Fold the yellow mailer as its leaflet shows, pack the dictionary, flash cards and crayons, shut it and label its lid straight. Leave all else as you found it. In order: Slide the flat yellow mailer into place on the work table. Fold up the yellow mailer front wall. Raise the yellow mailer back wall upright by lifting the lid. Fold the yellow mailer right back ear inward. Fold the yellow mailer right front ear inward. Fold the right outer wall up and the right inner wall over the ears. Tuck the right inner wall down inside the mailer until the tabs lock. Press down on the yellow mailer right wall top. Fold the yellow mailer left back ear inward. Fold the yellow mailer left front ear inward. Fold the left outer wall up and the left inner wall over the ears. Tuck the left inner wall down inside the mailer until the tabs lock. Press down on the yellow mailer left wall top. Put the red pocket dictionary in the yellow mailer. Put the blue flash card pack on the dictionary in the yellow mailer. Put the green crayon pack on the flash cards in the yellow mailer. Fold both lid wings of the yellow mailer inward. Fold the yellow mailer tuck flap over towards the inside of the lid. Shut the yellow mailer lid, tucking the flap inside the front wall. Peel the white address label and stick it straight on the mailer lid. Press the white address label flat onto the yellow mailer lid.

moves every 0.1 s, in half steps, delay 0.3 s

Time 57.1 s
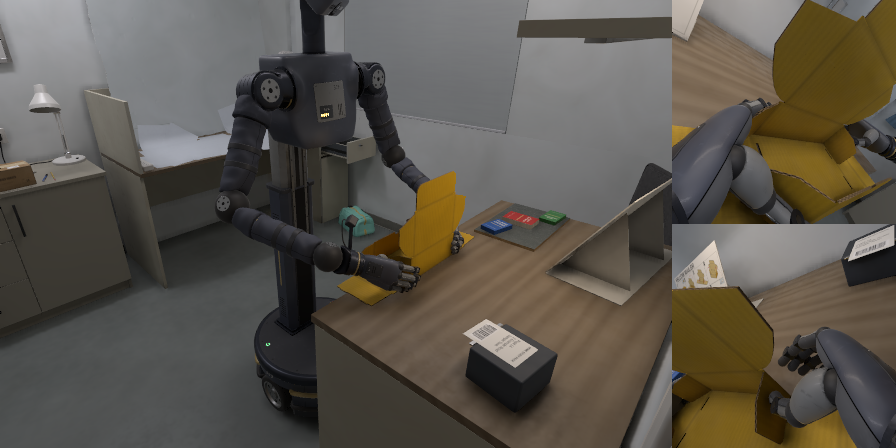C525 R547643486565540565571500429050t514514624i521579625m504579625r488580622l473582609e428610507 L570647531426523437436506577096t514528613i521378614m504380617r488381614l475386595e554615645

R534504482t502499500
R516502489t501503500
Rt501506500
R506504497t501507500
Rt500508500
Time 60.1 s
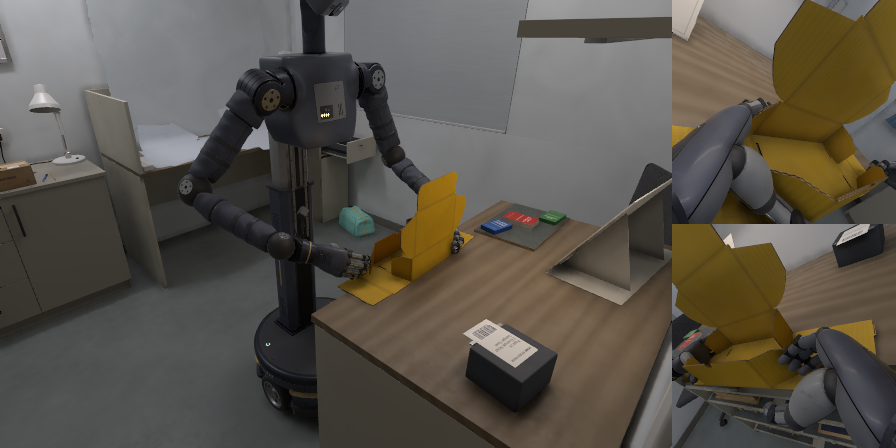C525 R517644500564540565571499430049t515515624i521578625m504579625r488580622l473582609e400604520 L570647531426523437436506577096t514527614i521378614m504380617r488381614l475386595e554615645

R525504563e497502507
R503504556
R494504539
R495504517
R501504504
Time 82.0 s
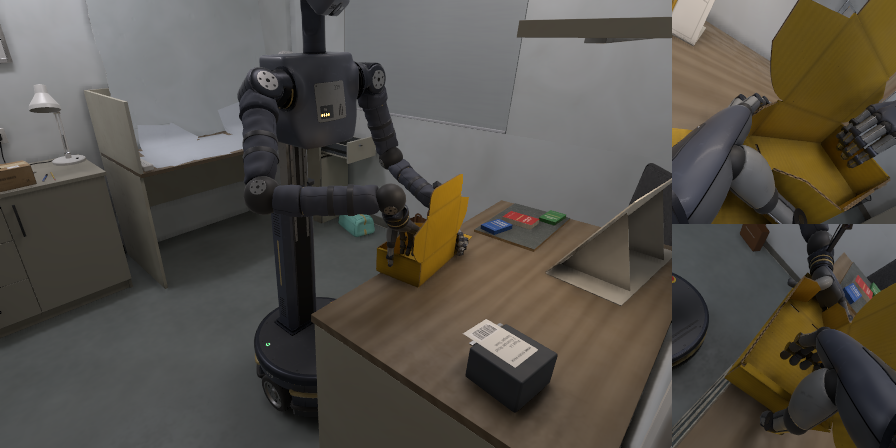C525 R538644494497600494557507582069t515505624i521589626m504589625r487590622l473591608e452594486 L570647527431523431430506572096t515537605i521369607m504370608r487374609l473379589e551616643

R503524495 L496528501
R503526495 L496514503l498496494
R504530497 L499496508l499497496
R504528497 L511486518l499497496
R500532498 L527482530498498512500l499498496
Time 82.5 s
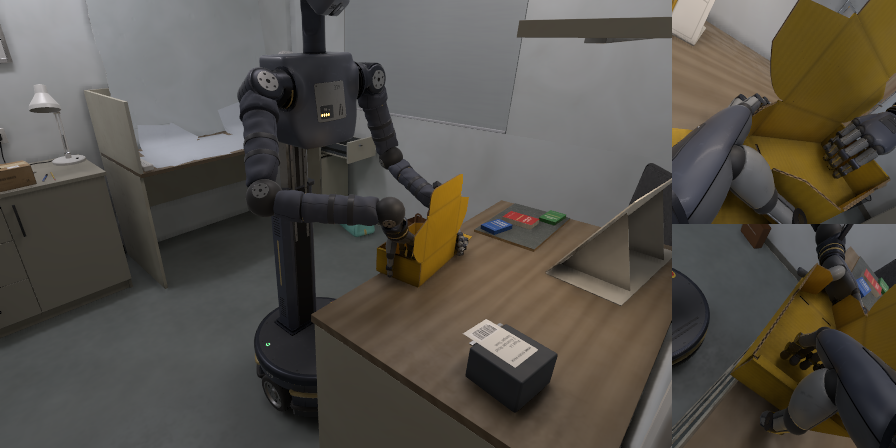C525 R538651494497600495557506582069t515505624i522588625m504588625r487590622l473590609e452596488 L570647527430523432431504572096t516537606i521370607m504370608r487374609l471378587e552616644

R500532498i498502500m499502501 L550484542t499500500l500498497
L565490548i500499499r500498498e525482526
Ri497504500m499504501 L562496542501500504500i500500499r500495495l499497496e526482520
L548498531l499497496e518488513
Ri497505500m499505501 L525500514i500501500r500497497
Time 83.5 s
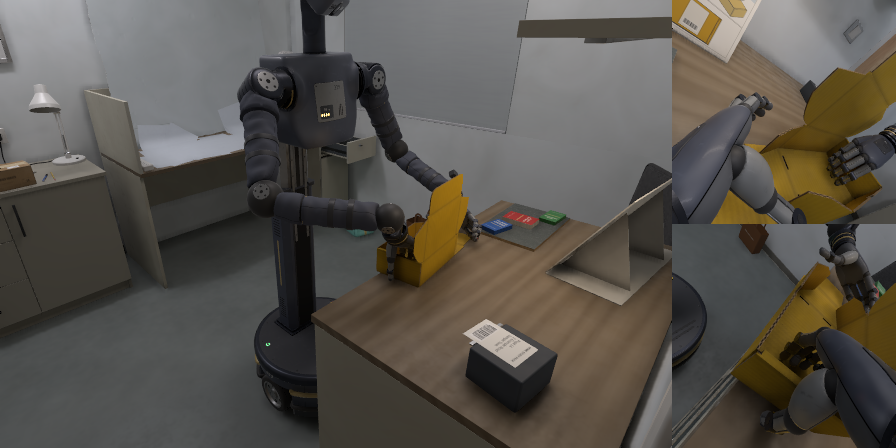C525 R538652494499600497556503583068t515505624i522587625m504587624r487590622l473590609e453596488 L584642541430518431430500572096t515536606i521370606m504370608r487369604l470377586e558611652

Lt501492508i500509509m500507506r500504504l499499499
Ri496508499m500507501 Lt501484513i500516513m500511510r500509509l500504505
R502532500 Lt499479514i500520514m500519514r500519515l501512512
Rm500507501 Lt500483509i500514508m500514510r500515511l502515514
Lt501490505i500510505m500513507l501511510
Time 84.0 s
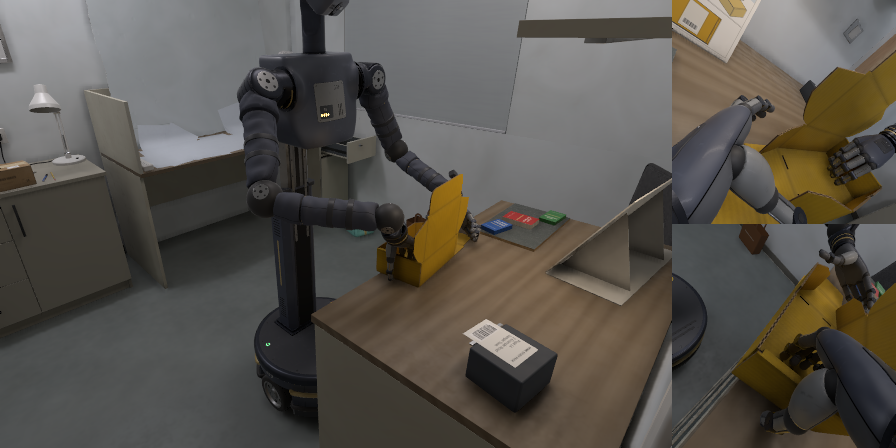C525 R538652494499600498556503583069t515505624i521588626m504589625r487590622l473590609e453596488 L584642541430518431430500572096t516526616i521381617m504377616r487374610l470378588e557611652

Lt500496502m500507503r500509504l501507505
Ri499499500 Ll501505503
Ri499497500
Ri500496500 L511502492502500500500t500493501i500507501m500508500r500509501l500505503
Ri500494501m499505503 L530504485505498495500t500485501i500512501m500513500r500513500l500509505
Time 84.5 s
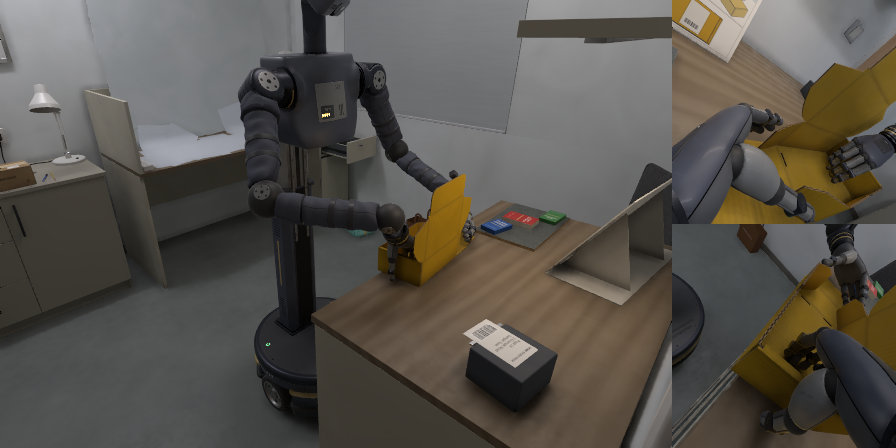C525 R539652494500600497557503582073t515505624i518596625m504590624r487590622l473590609e453597488 L584642541430518431430500571096t515512623i521394624m504393625r487393621l473397603e557611652

Ri502493501 L552506473509496490500t500484501i500512501m500512500r500512500l500511505
R493530497i503492501 L569506462512494488500t500487500i500512500m500513500r500512500l500510504
Ri503492501 L580506454516492487500t500488500i500512500m500512500r500513500l500509502
Ri502491501m499506503 L585506453518492485500t500494500i500511500m500512500r500512500l500506501
Ri502491501 L571506450516492485500t500494500i500505500m500505500r500505500l500505500
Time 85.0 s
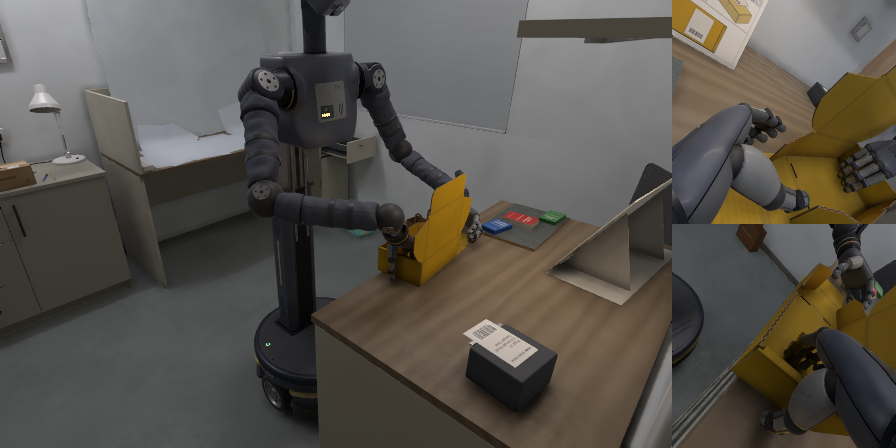C525 R540652494500600497557503582072t515505624i518594625m504589624r487590622l473590609e452597488 L594642536432525431428500570073t515496624i521408626m504407625r488407621l473408608e564610647

Rm499506503 L537506443512494490500t500496500i500505500m500505500r500504500l500504500e533484458
Ri503491500 L497504448507496495500t500493500m500501500e516492475
Ri503491500m499507503 L461502472t500499500i500502500m500501500r500502500
L436502493502498498500t501492500i500505500m500503500r500501500
Ri501493501 L425502502t500501500i500501500m500502500
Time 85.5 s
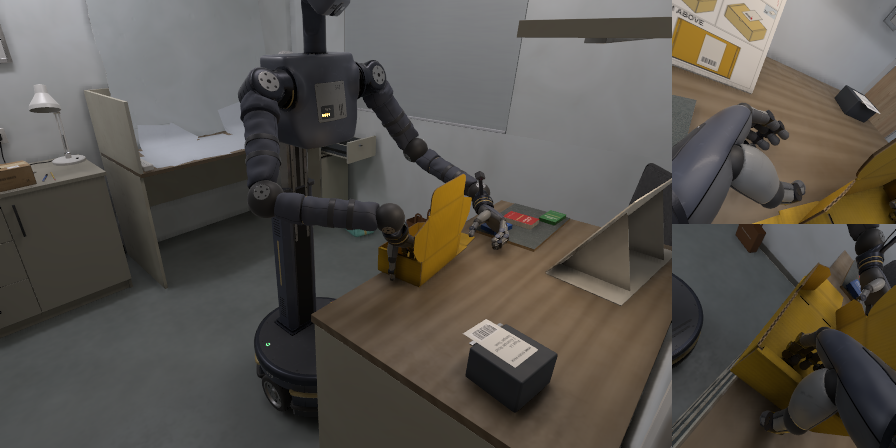C525 R540652494500600497557502582070t515505624i521590625m505589625r487590622l473590609e452597488 L605644523440540431425500566050t515485624i521420625m504419625r488419621l473418609e574606635

Ri500495501m498506503 L426502496
Ri500496501 L431504475t500505500i500498500
Ri500497501 L443504453t500506500
Ri500498500 L465502437t500505500
Ri500499500m499507502 L487502435t501503500
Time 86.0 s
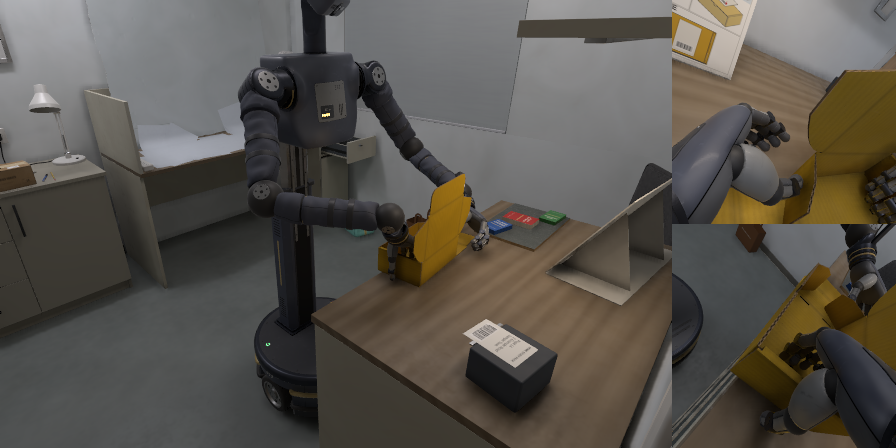C525 R540652495500600497557502582068t515505624i522586626m504589626r487590622l473590609e452597488 L586644520441541431424500565048t515484624i521421625m504421625r488420622l473418609e570607642

Rm499507502 L506504448e510498452
Ri499499500 L514504465
Ri499499500 L513504482
Ri499500500 Lt501498501
Lt501497501
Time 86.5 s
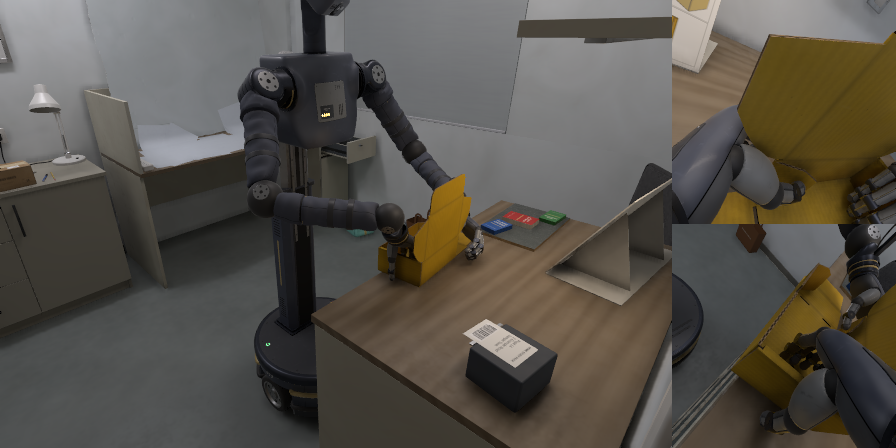C525 R539652494500600497557502582069t515505624i522587626m504590625r487590622l473590609e452596488 L585644508440541431424501565053t515489624i521421625m504421625r488420622l473418609e572607631

Lt501496501
Ri499501500 L503502508t501496500
L500500536t501495500
Ri499501500 L507502568
Ri499501500m499505502 L531504586500502502500t500497499
Ri499501500 L549502585t499499499
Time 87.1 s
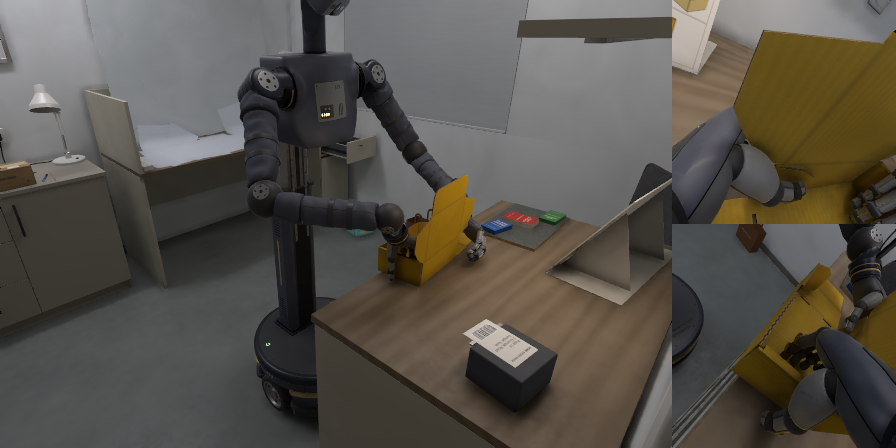C525 R539652494500600497557502582070t515505624i521588625m504591625r487590622l473590609e452596488 L584643511441541431424501565051t516487625i521421625m504421625r488420622l473418609e572607634

Rm500504502 L548502569t499501500
Ri499502500 L529504554t499502500
L498506551
L469506558
Ri499503500m500503502 L453506571e470484576
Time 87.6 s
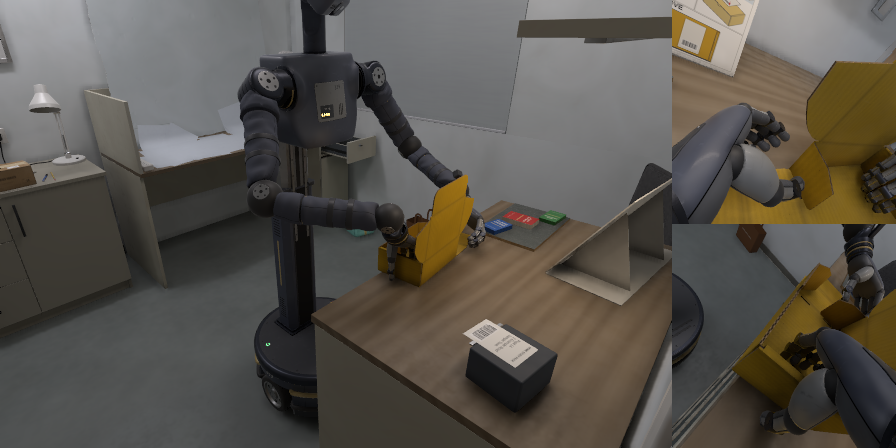C525 R539652494500600497557502582070t515505624i521588625m504591625r487590622l473590609e452596488 L593643532440540431425500566049t515485624i521421625m504421625r488420622l473418609e569606649

L445508580
Ri498503500 L441508583
L436506567
Rm500502502 L430506530
L437506488
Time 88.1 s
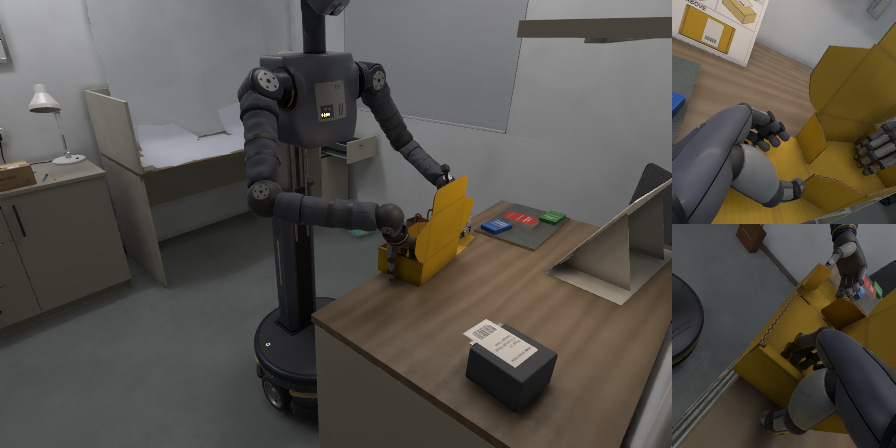C525 R539652494500600497557502582070t515505624i521588625m504591625r487590622l473590609e452596488 L581644550440541431424500566050t515486624i521421625m504421625r488420622l473418609e559602669

Ri499504499 L463504449
Rm501501502 L483502426
L482502420e568500446
Ri499503500m501501503 L468502430e580486448
L455500451e584470455
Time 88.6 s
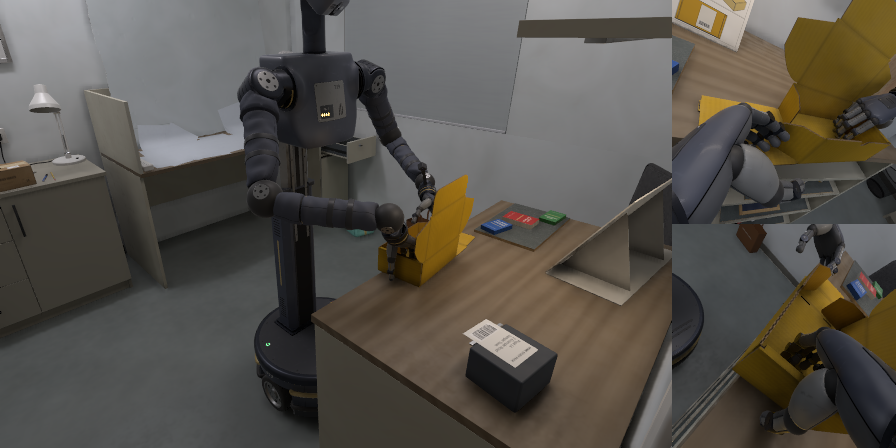C525 R539652494500600497557502582070t515505624i520590625m504591625r487590622l473590609e452596488 L566645548440540431425500566050t515486624i521421625m504421625r488420622l473418609e557603670

Ri500502501 L446502470e576464459
L450504492i500499500e549474476
L455506508e517488495
Rm499502503 L469506509e503498504
Ri501500500m499501503 Le500500502
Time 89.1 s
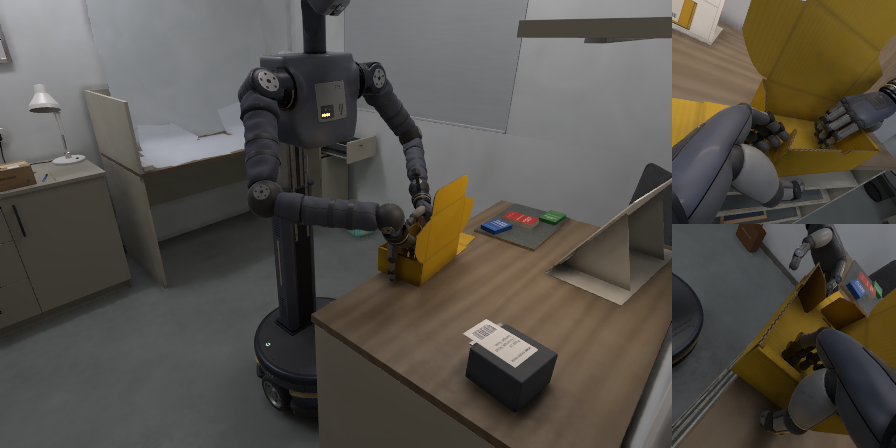C525 R540652494501600497557502582071t515505624i520591625m505590625r487590622l473590609e452596488 L555644537440540431424500565050t515486624i521420625m504421625r488420622l473418609e576597659

Li501502500
Ri501500500 Lr500501500
Ri501500500m498502503 L500502498t500504500i500499500m500499500r500497500l499497500
L516500511502502500500t500512500i500490500m500489500r500489500l500492499
Ri501499500 L539496526t500520500i500479499m500479500r500479500l500486497e474498541
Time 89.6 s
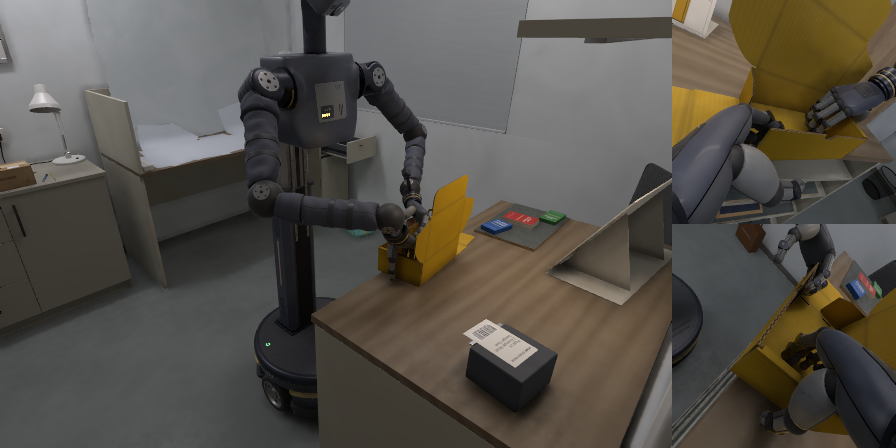C525 R540652494501600497557502582070t515505624i520590626m505589625r487590622l473590609e452597488 L551645538440540431424500565052t515486624i522419626m504419625r488419622l473418609e576596659

Ri501499500 L550498532t500523499i500474497m500473499r500479500l500483494e486486539
L542504532502500502500i500485498m500483499r500487500e521466519
Ri501499500 L535502525m500494500r500492500l499492496e545452503
Ri501499500m499503502 L532502523m500501500e543452501
L533502525i500501501e537456502
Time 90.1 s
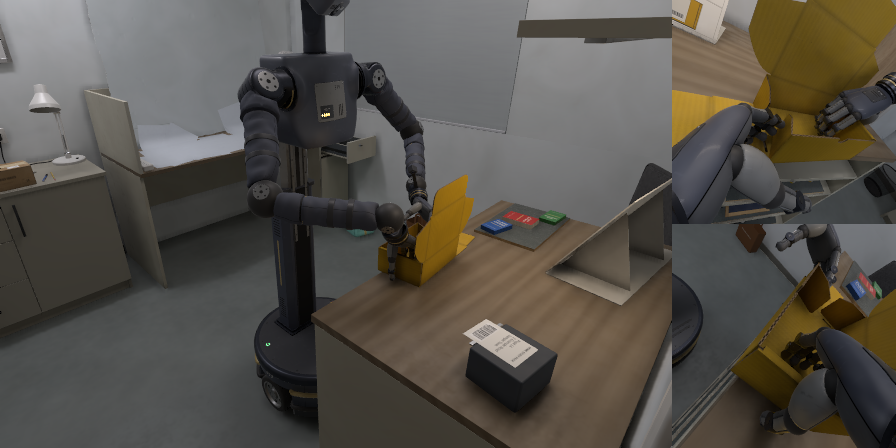C525 R540652495501600497557502582070t515505624i521590625m504589625r487590622l473590609e452597488 L560644546440541432425500566096t515511623i521392623m504392625r487396622l473399604e576592665

L534502533e531456505
Ri500498500 L535502537500500498500e522458512
L522504533501496484500
L506508525502492465500
L496512523502490453500e436532551
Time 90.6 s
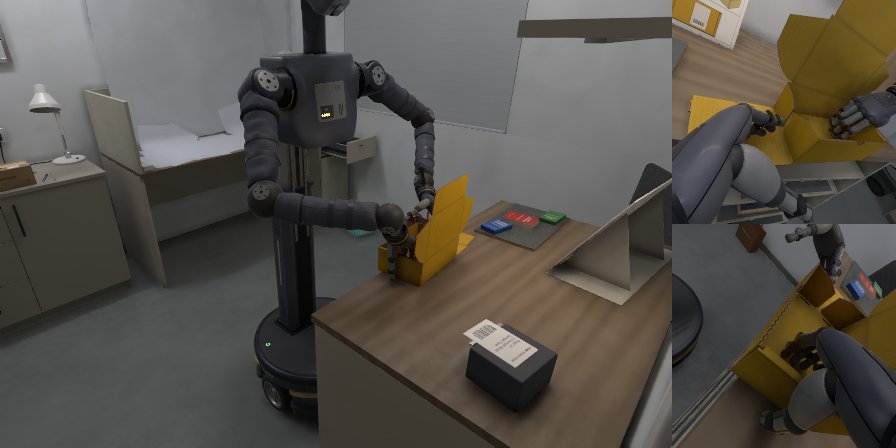C525 R540652494500600497557502582070t515505624i521590625m504589625r487590622l473590609e452597488 L567644554440542431425500566096t515512623i521395625m504394625r487393622l472396602e585580667

L494514523501488447500e429534548
Ri500497501 L494516527503486443500e438526539
Rm499503503 L497518531503484435500
L495522533503484431500
Rm499504503 L491524532502484429500
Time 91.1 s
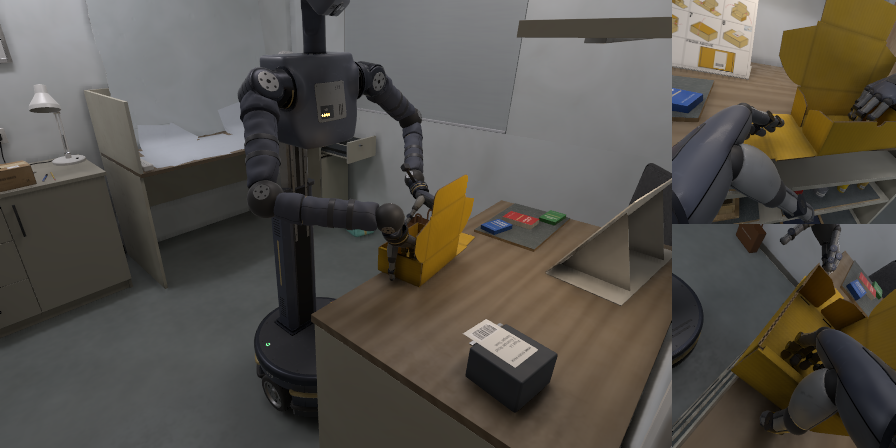C525 R540652495500600497557502582070t515505624i521590625m504589625r487590622l473590609e452597488 L568648563474564428426536558096t515512623i521396625m504394625r487393622l472396602e571586678

Ri500497500 L491526532504482426500
L493528532504482428500
L496542525504482437500
L498572512502482453500
Ri500497500 L501592496501482471500
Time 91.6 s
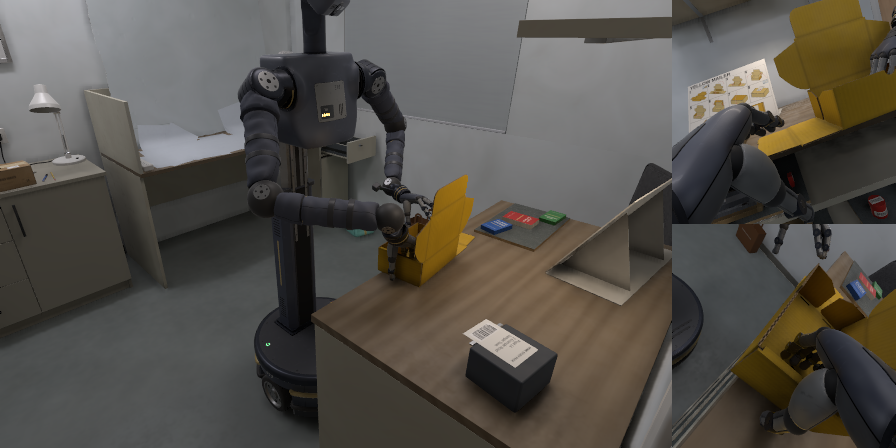C525 R540652495501600497557502582069t515505624i521590625m504589625r487590622l473590609e452597488 L568654573531565430456575549096t515512623i521396625m504394625r487393622l472396602e556593681

Rm499505502 L511586480502486488500
L525564469502490498500
L540532461
L542500460502500502500e523506478
L529470477502506500500
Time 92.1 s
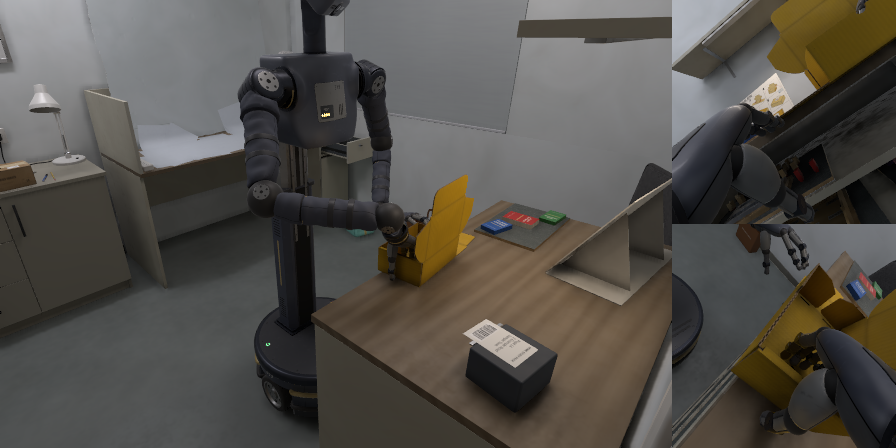C525 R540652494501600497557502582070t515505624i521589625m504589625r487590622l473590609e452597488 L570672571551557436465582545096t515512623i521396625m504394625r487393622l472396602e544609668

L511460492502508500500
L504474497
Lm500499500
Rm500505502
hold
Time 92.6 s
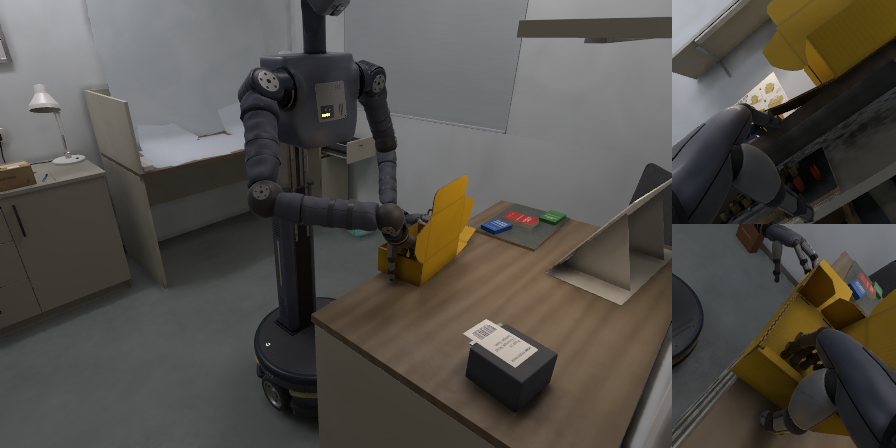C525 R540652494500600497557502582070t515505624i521589625m504589625r487590622l473590609e452597488 L576667566549558435466582547096t515512623i521396625m504395625r487393622l472396602e549607669

Rm500505503
hold
Ri499497501 L502500498m500498500
L502498500
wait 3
Ri499497500 L512486500500520502500t500489502i500507501m500507500r500507500l500505503
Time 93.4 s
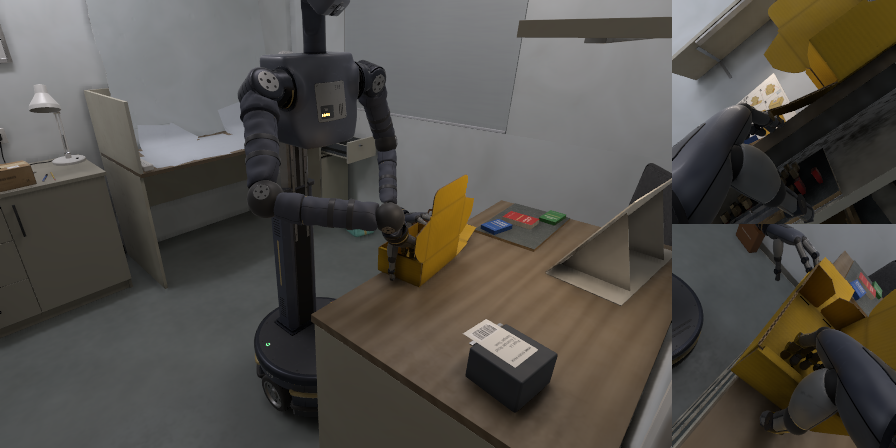C525 R540652494500600497557502582070t515505624i521589626m504589625r487590622l473590609e452597488 L576666567549558434466582547096t515512623i521396625m504393626r487393622l472396602e549607669

Rm500505502 L521468503500540502500t500483502i500512501m500512500r500513500l501509505
L529452501502556502500t500485501i500510500m500511500
L530444495504568501500t500490500m500511500r500510499l501509504
Ri499497500 L526438487512572502500t500491500i500506499m500511500r500511500l500509503
L520438476521570503500t500488500i500511500m500511500r500511500l500509502
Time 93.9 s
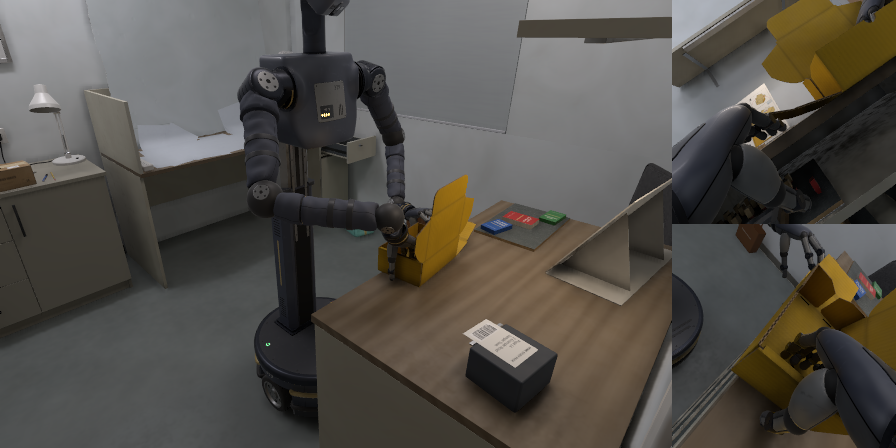C525 R540652494500600497557502582070t515505624i521589626m504589625r487590622l473590609e452597488 L578660567531558425479581554076t515498625i521408627m504405626r488404622l473403606e562597673

L512438465523568502500t500489500i500512500m500512500r500512500l500512501
L507440458520568501500t500492500i500511500m500505500r500511500l500510500
Ri499497500 L500444449518566497500t500499500i500505500m500506500r500505500l500504500
L492448439515566495500t500498500i500504500r500504500l499503500
L478454431515558495500t500494499i500504499m500504499
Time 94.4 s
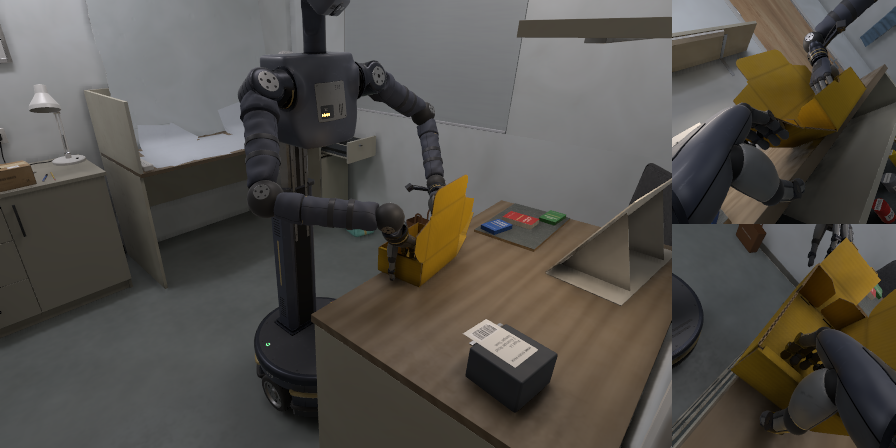C525 R540652494500600497557502582070t515505624i521589625m504589625r487590622l473590609e452597488 L580644561482569430518572567048t515484625i521420626m504421626r488420622l473419609e588575666

Rm500506502 L470462428515548493500t501480496i500511498m500506498
L461472427516538487500t500500499i500501500m500499500
L457480428523528480500
L457490434532522470500t499511502m499495501
L462498444538516461500t500505501m499496501
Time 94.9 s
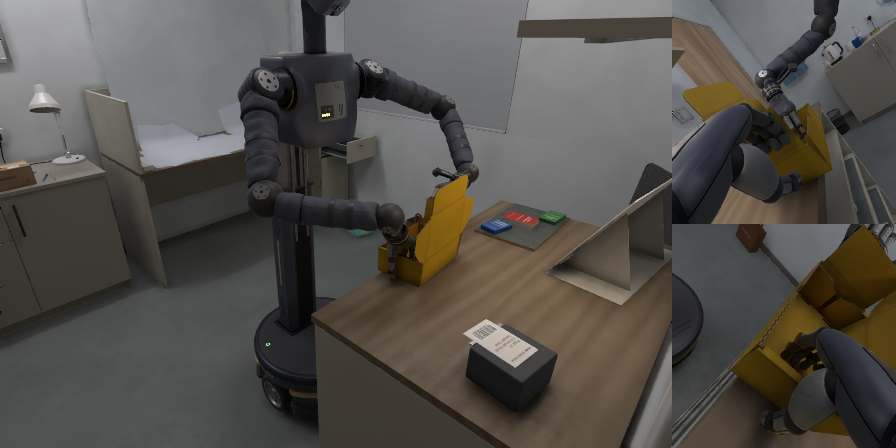C525 R540652494500600497557502582070t515505624i521589625m504590625r487590622l473590609e452597488 L571633544460582458557558559030t515474623i521429625m504428625r488424622l472422609e600568644

L470502456536510460500i500497500m499495501
Ri500498500 L478504467529506467500i500497500
L489506482517504481500i500498500m500495501
L499504492507502493500m500495501
L502504498
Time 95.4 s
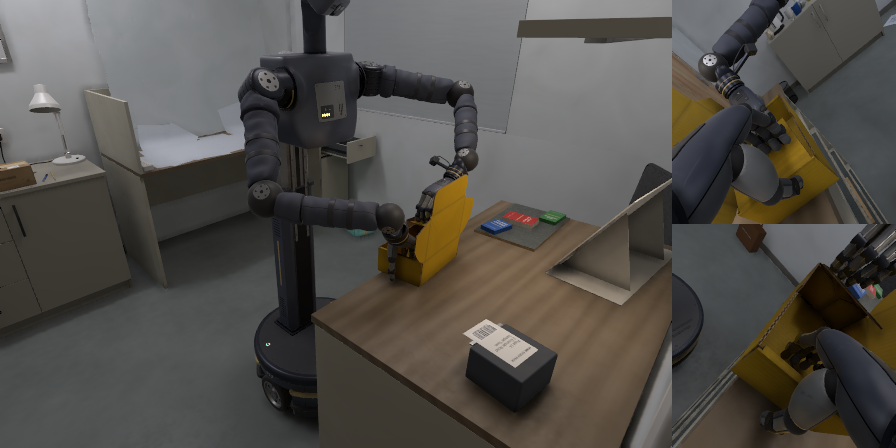C525 R539652494500600497557502582070t515505624i521589625m504590625r487590622l473590609e452597488 L564632534484598486575521563041t515482624i521425625m503426625r488424622l472422609e607550619

Lm501496501
Rm500505503 Lt500496500i500503500m501501501r500503500l500503500
Ri499498501 L497514494502500500500t500495500i500505500m500504500r500505500l500505500
L495526495504500497500t500495500m500505500r500505500
L497542496509500492500t500496500i500505500m500505500r500505500l500505500
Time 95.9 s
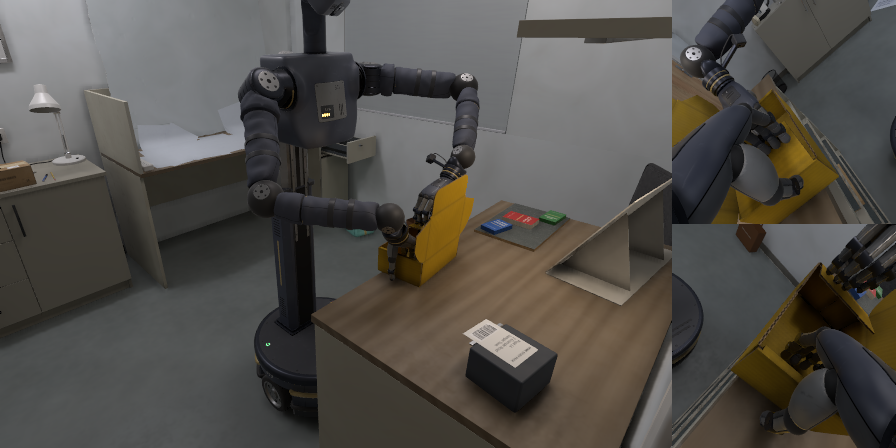C525 R540652494500600497557502582070t515505624i521589625m504590625r487590622l473590609e452597488 L564633534487599489576517563041t515480624i521426625m504424625r488426622l472424609e606547616

L501552496512500488500t500501500i500505500m500505500r500505500l500505500
L501556494515500483500m500505500r500505500l500505500
L499552494518500477500i500499500m500505500r500505500l500505500
L501542496518500477500m500505500r500505500l500506500e477462423
Re504498499 L506528497517500481500m500505500r500505500l500506500e477472437
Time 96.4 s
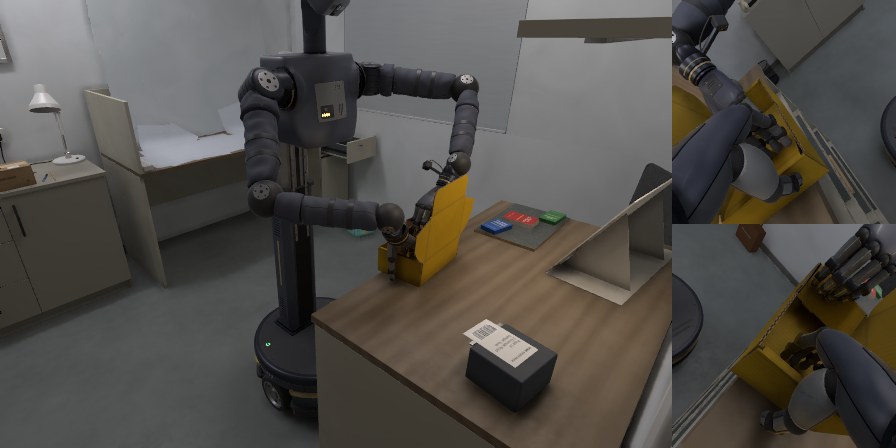C525 R540652494500600497557502582069t515505624i521589626m504589625r487590622l473590609e452597488 L563642534495600497577506564033t515479625i521431625m504430625r488433622l472431609e605546606

L506516499510500488500t500492498i500505499m500501499r500501500l500501500e486482468
Le497494492
Rm499504502 L506504501500500500500t500492499i500505499m500501499r500499500l500499500
Ri500498500 L506500499499500504500i500504500m500502500
L504500497495500507500t501494499i500505499
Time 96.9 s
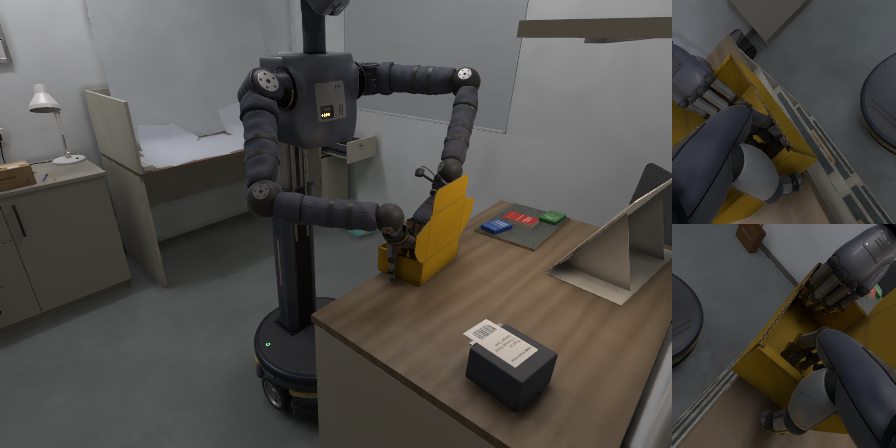C525 R539652494501600497557502582070t515505624i521589626m504590625r487590622l473590609e452596488 L563649534509599508576487563027t515475623i521432625m504434625r488438622l472436609e600541593

L504500499491500510500t501493499i500507499m500503500r500502500l500501500
Ri500498500 L506500499492500512500t501491498i500508498m500503499l500502500
L506500499492500512500t501489498m500503499
L506500499492500512500t501489497i499508498m500504498r500502500l500502500
Rm500504502 L506500499492500512500t501488497i499509498m500504499
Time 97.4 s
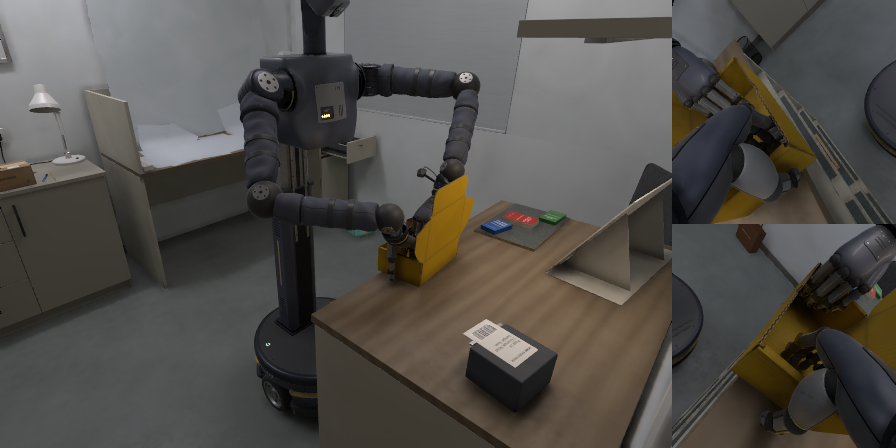C525 R540652494500600497557502582070t515505624i521589625m504590625r487590622l473590609e452596488 L564648534502600502577497564023t515473624i521434625m504436625r488439622l472437609e603546601

L506500501492500512500t501487497i499510498m500505499
L506500501492500512500t501486496
Ri500499500 L506500501492500512500t501485496i500511497m501505499r500502500l500501500
L506500501492500512500t501483495i500513496m501506498r500504499l500502500
L506500501491500510500m501507497
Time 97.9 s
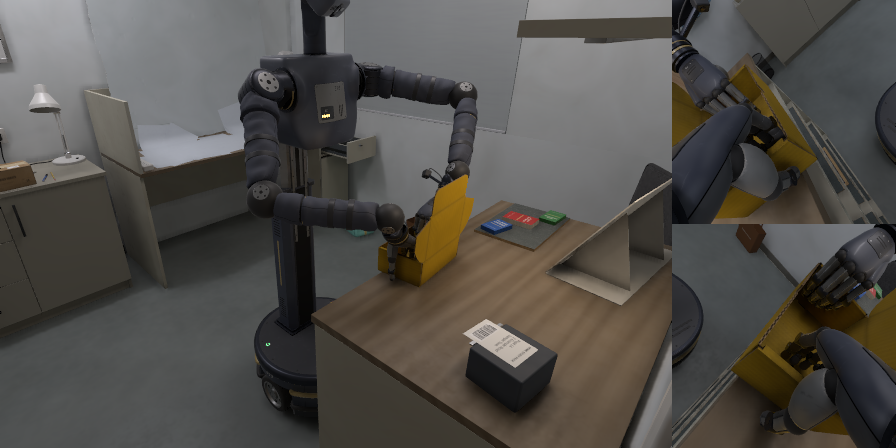C525 R540652494500600497557502582070t515505624i521589625m504590625r487590622l473590609e452596488 L564648535492600494577510563020t515470623i521435625m504437625r488440622l472438609e605555611

L506500501493500507500t502482494i499514496m500508497r500505498
L506502501497500505500t502481494i499515496m500508497l500501500
Lt502480493i499515495r501505498
Lt502479493i500517495m500509497l500501500
Lt502477492i500518494m500510496l500501500
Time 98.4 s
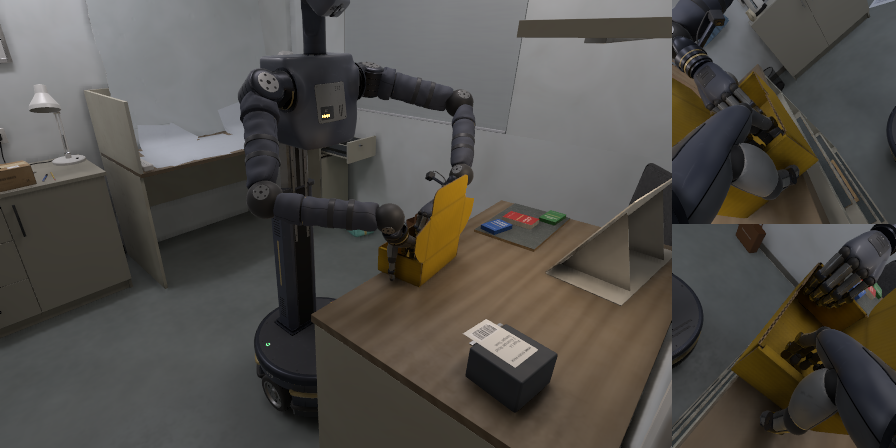C525 R540652494500600497557502582070t515505624i521589625m504590625r487590622l473590609e452596488 L565647535485598488576519562018t515469623i520435626m504437625r487441622l472440609e604561617

hold
Rm499503502 Lt502475491i499518493m501510496
Rm499503503 Lt502474490i499518493m501510496l500501500
Lt503473489i499518493l500502500
Rm499503503
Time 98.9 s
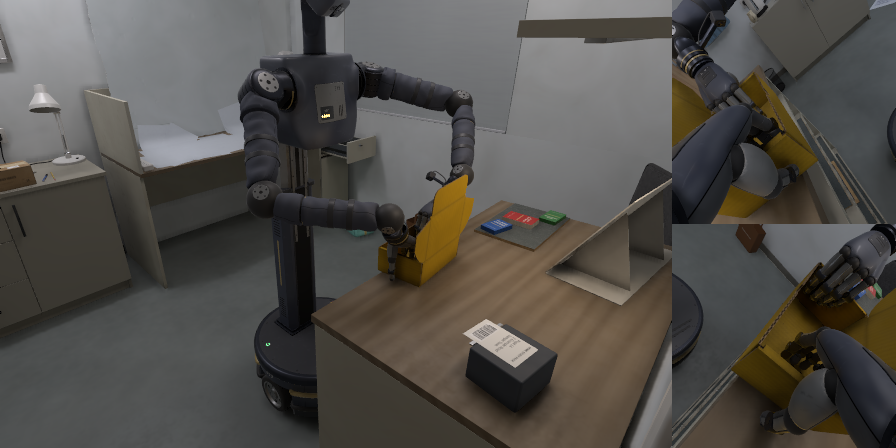C525 R540652494500600497557502582070t515505624i521589625m504590625r487590622l473590609e452596488 L565647535485598489576518562013t515468623i521438625m503440625r488442621l472441609e604561617

Ri501499501 Lt504473489i499517494m500508497r500502499
Lt504473488i499516494m500507497l500501500
L499498492t504472488i499516494m501507498l500502500
Ri501500500 Lt504470486i499517493m501508497
Lt505469485i499518492m501508497r500501500l500502500
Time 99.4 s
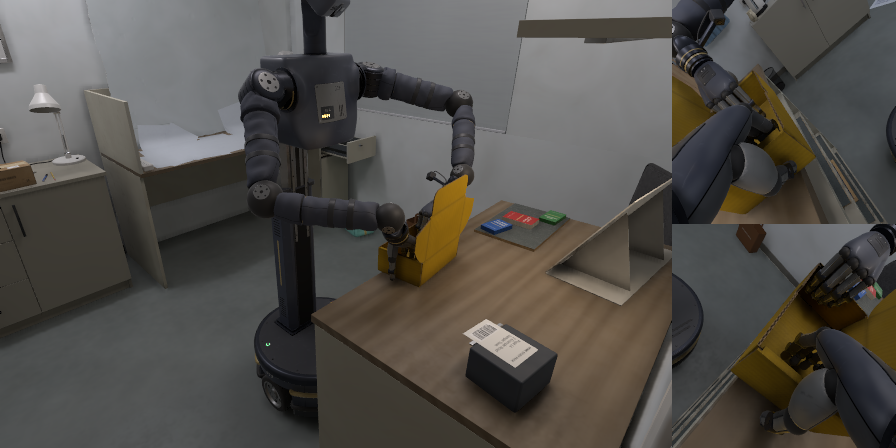C525 R540652494500600497557502582069t515505624i521588626m504589625r487590622l473590609e452596488 L565648536486598489576518563004t515464623i520444624m504446623r488446620l472444609e604561618

Ri501501500m499505502 L499502492502500500500t505468484i500519492m500509496
L498506490509500490500t505467484l500501500
L496512490517500481500t505466482i503519491r500501500
L496520490520500476500
Ri501501500 L497526492520500476500t505464481i500520491r500502500
L493532497519502479500t503462479i496519491m501508496
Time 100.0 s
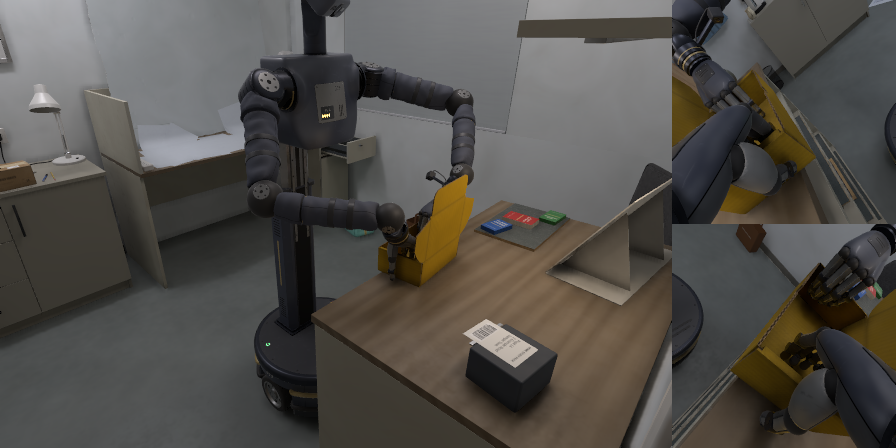C525 R540652494500600497557503582069t515505624i521588626m504589625r487590622l473590609e452596488 L565648536490599493576512563003t515463623i518445624m504446624r488446620l473446609e605555612

L494538499517502481500e479476435
L496544499517502483500r500502500e476492439
L496546499517502483500e474500442
L498540500514502487500e478502455
L500536500511500492500r500502499e485508472
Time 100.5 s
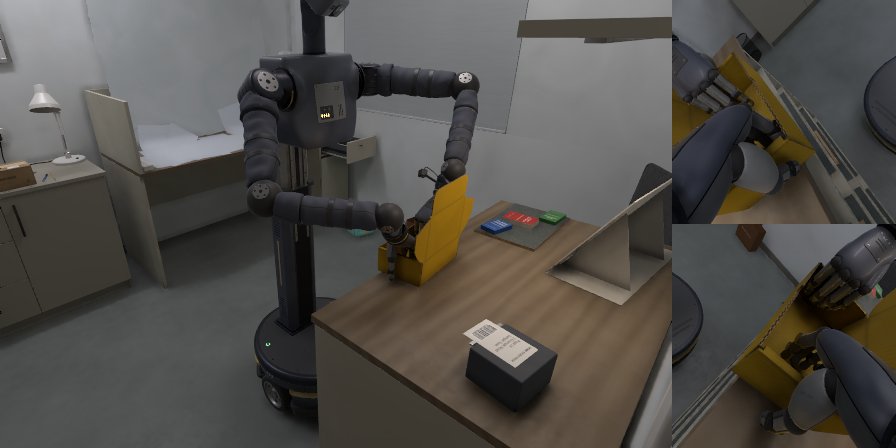C525 R539652494501600496557503582070t515505624i521589625m504590625r487590622l473590609e452596488 L565650535510599508576487564003t518465624i523446624m504448623r488448620l473446609e601543594

hold
Rm500503502
L503530504502502500500
hold
hold
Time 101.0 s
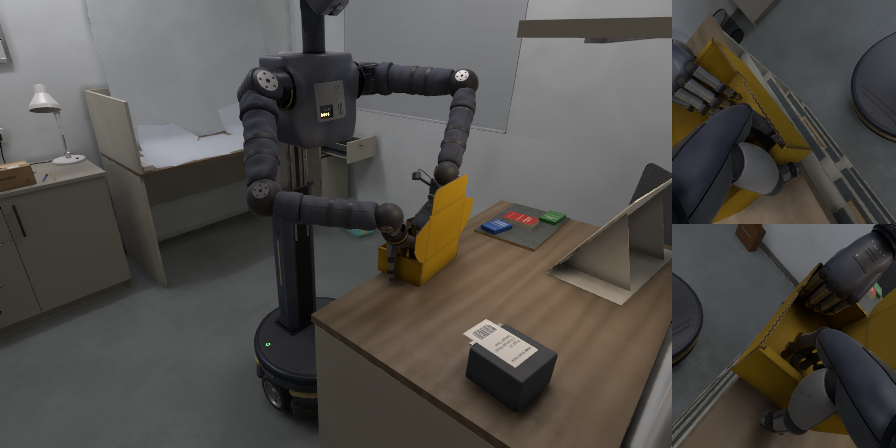C525 R539652494501600496557503582070t515505624i521589625m503590625r487590622l473590609e452596488 L565652535518597515574477562003t518467624i522448623m505449622r488451619l473446609e598541588

R495516497t500506500i500495500m500496501r500495500l500496500 L500522502t502462480i497514493m500505498
R495500497m500495500l500496500 L500512502t501466484i497512495m500503499r500499501e503512506
R499486496495502509500m501495500r500495500l500497500 L507506503502506500500t501469486i499511496m500503499
R503474495497506507500t500505500i500495500m501495500r500495500l499501499 L517498503500510500500t501472488i503510496m500503499
R508474497498508502500t500504500i500495500m501495500r500495500l499503498 L523500506500512500500t501475490r500501500e513520530
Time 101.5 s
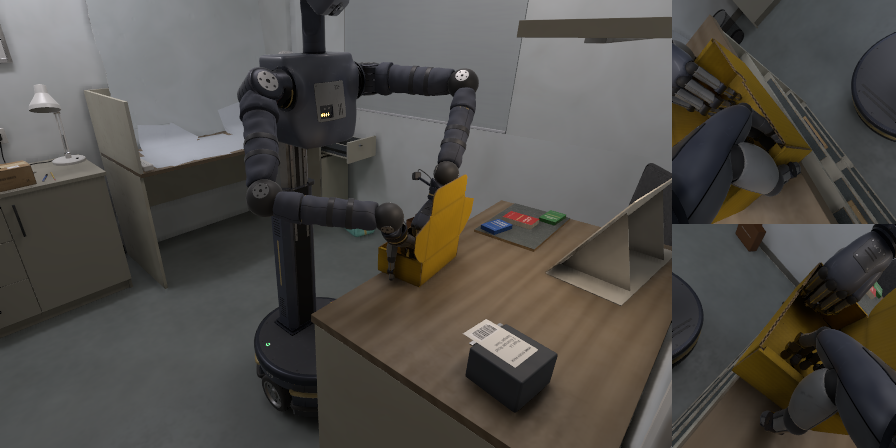C525 R539651494499600496557504582064t515509624i521586625m503589626r487586622l473585610e452596487 L565651535518597515575476562003t517466624i518447623m504449622r488451619l473446609e598541589

R508488499498510500500t500504500i500495500m500495500r500495500l499503498 L522502509500510500500t500477491e511524527
R506496501t500504500i500495500m500495500r500495500l499508498 L513502506t499478491e504514512
Rt500504500i500495500m500495500r500495500 Li498511495e500504502
Rt500504500i500495500m500495500r500495500 Lt499478492i498511496
Rt500504500i500495500m500495500r500495500
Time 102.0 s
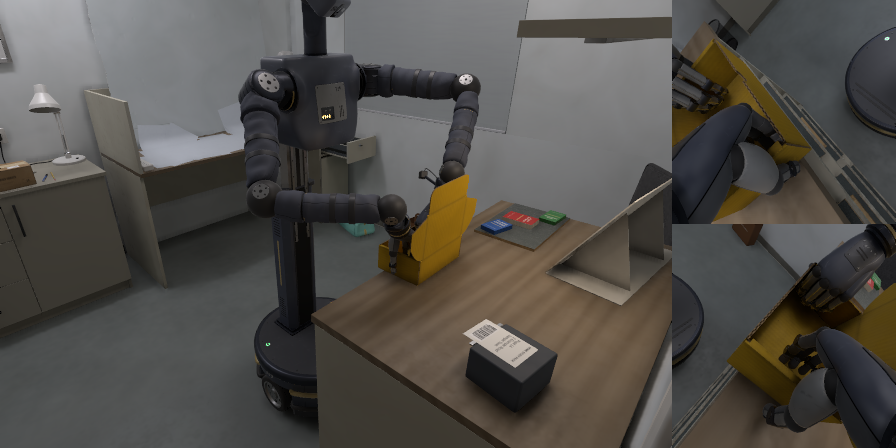C525 R540647493496600495562507578052t515514624i521580625m504581625r487580622l474583611e452594486 L569651536519597513580477556004t518465624i522446624m504447623r488450620l473446609e601546596

Rt500504500i500495500m500495500r500495500 Lt499479492i500510496m501503499
Ri500495500m500495500r500495500
R498500502t500503500i500495500m500495500r500495500
R497500505t500503500i500495500m500495500r500495500 Lm500504498
Rt500503500i500495500m500495500r500495500
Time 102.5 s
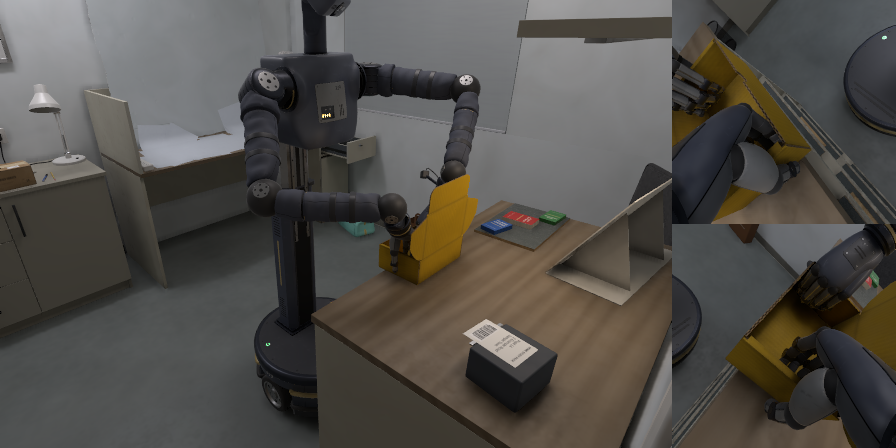C525 R540647494496600494562507578037t515520624i521571625m504573625r488572622l472590609e452594486 L569651536519597513580477556004t518465624i520445624m504447624r488450620l473446609e601546596

R498500502t500503500i500495500m500495500r500495500
Rt500503500i500495500m500495500r500495500
R500500500t500504500i500495500m500495500r500495500
Ri500495500m500495500r500495500
Rt500504500i500494500m500495500r500495500 B504500500
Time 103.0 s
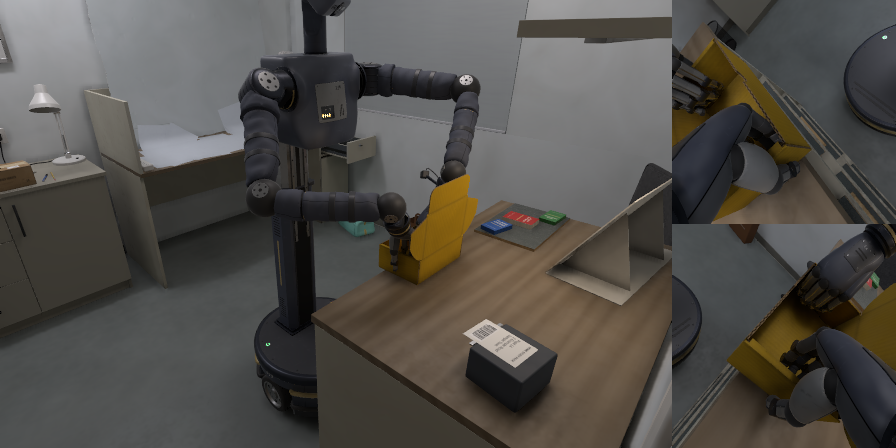C525 R540647494496600494562507578027t515523624i521565625m504566626r488565622l472590609e452595486 L569651536519597513580477556004t518465624i521445624m504447623r488450620l473446609e601546596

Rt500504500i500494500m500494500r500495500 B516500500
Rt500504500i500494500m500494500r500495500 B530500501
Rt499504500i500494500m500494500r500494500 Lt500480492r501503499 B536500502
Rt499499500i500495500m500494500r500494500 B529500502
Rt500501499i500498499m500499499r500493500 B514500501
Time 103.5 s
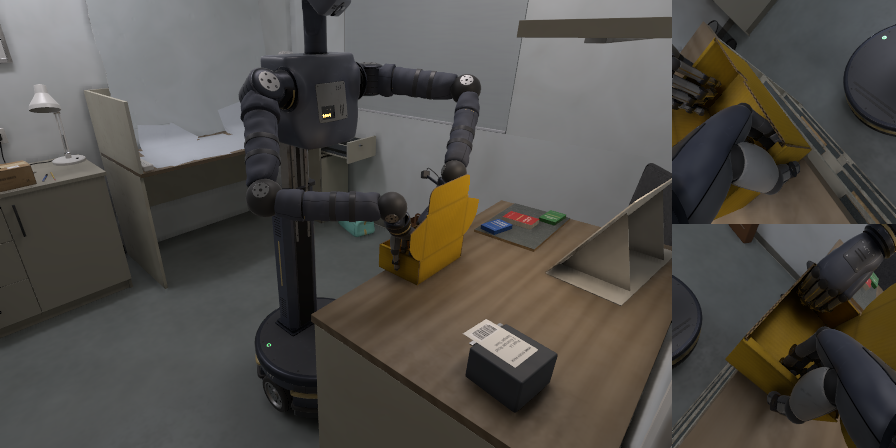C525 R543646490497600494562507578013t516529624i521556626m504557626r488557622l472590609e456595482 L573650532519597513580477556004t518465624i521445624m504447624r488450621l473446609e606546591

Rt501510497i499495497m500499498
Rt502519494i499492496m500498498l500499500
Rt502524492i499489495m500496498
Rt502520493i499488495r500498499
Ri499486494r501496498l500498501
